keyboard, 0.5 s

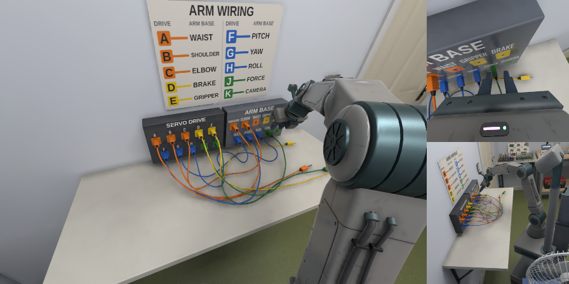R 267 356 609, -10 81 58, 99 3 13, 26. Base. Head 6 36. Camera 464, 0 58 81, 100 0 0

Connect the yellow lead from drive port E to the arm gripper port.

> d22 r2 s5 k1 e32 j4
